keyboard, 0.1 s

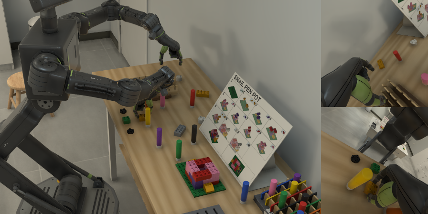R -63 1120 1666, 1 100 1, -99 1 -12, 15, tips 15 25 125, 15 69 126, 6 43 74, -10 41 66, -21 39 59. L 65 961 1883, -1 100 0, -100 -1 5, 50, tips 15 -3 125, 15 -92 125, 7 -44 74, -10 -41 66, -21 -39 60. Base. Camera 1143, 1 54 84, 100 -2 0

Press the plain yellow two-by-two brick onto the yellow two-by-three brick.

R> x15 thumb 1 7 -3 index 2 -7 -4 little 0 0 -1
